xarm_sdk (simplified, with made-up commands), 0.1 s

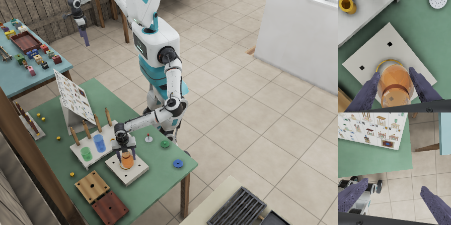R 410 -367 1145, 0 0 -100, 0 -100 0, 128. L 467 449 795, 0 0 -100, -96 28 0, 70. Base. Camera 642 1389 2112, -31 -63 -72, -89 46 -3
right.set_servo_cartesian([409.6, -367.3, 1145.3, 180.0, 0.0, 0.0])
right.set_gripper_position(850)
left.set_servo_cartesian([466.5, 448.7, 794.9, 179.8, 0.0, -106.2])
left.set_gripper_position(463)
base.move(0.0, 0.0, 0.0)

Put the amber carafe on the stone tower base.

right.set_servo_cartesian([409.8, -367.5, 1145.0, 180.0, 0.0, -0.1])
left.set_servo_cartesian([467.5, 448.2, 793.9, 179.6, 0.1, -106.2])
left.set_gripper_position(397)
base.move(-0.2, 0.0, 0.0)
